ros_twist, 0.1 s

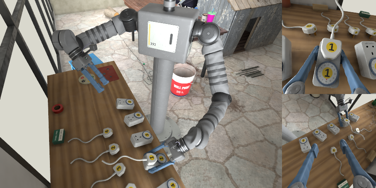R 519 -145 1090, 2 64 -77, 90 33 30, 72. L 663 167 833, 54 -66 -52, -78 -63 0, 59. Camera 990 273 1611, -65 -30 -69, -41 91 0

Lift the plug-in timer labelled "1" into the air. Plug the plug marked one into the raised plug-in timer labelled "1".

right_twist: {linear: {x: 0.000, y: 0.000, z: 0.000}, angular: {x: 0.00, y: 0.00, z: 0.00}}
right_gripper: {position: 0.072}
left_twist: {linear: {x: 0.000, y: 0.000, z: 0.000}, angular: {x: 0.00, y: 0.00, z: 0.00}}
left_gripper: {position: 0.083}
